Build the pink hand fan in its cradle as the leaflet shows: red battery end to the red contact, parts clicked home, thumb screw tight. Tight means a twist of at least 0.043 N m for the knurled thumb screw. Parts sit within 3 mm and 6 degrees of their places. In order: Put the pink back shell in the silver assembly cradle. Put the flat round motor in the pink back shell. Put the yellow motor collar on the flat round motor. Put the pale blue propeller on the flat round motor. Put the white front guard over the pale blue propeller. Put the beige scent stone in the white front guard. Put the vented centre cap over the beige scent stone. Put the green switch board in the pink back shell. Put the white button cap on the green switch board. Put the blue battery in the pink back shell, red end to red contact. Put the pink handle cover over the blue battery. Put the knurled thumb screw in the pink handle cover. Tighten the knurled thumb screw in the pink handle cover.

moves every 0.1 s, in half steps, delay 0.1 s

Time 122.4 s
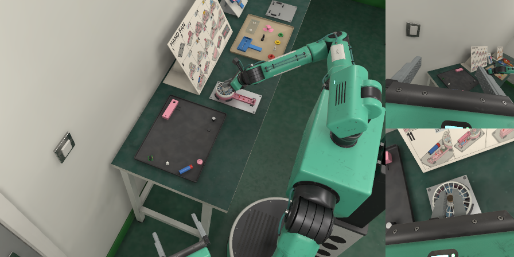C557 R546861552445575536555500584014e663793550 L492761340459507591590487542110e560839288

R501510498501502502500
R501512498
R501512498498500501500
R502508499
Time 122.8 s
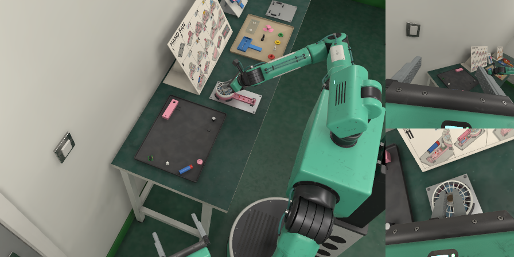C557 R546863552444575537556500583014e663795550 L492761340459507591590487542110e560839288

R502506499
hold
hold
R502500499500500500511
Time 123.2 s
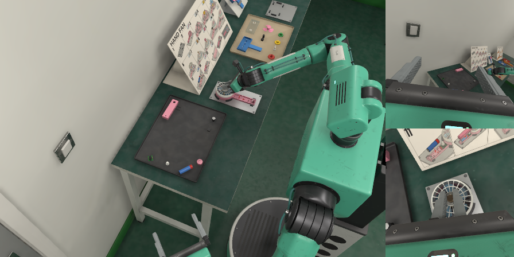C557 R546864552444575536555501583014e663795550 L492761340459506591590487542110e560839288

R502498499
hold
hold
hold
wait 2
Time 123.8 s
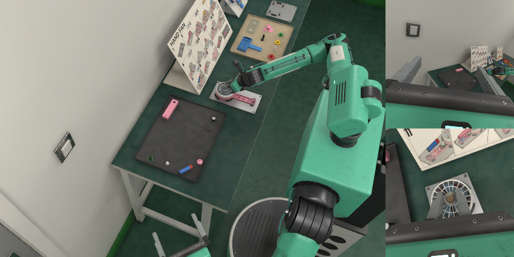C557 R546864552444575536555501583025e663795550 L492761340459507591590487542110e560839288

R499474496
R496450486500500500503
R486452454500498500500
R474470418500494500500
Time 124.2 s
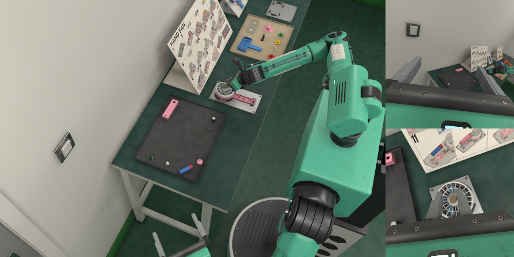C557 R545858550444575536555501583028e663793551 L492761340459507591590487542110e560839288

R467486397500494500500
R466494393502494499505
R466498393500494500500e449584470
R466496393500494500500
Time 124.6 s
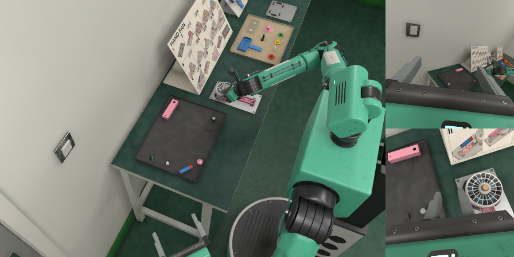C557 R538856529443575534551500586033e656804548 L492761340459507591590487542110e560839288

R468498393500494500500
R465498391501494502505
R466498393500494500500
R466496393500492500503
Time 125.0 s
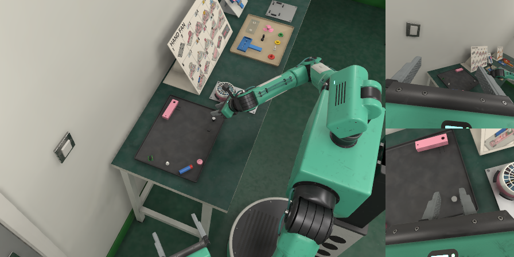C557 R531856506442575531548500588038e643821540 L492761340459507591590487542110e560839288

R468498393500492500500
R468498393500494500503
R468498393498494501500e424552433
R466498395498494501500e428548430
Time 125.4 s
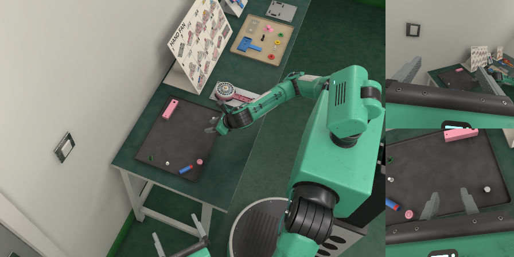C557 R523856483440575528543500590044e627833528 L492761340459507591590487542110e560839288

R466500395500494500500e427540428
R468502395500494500504
R474520408500494500500
R479538427
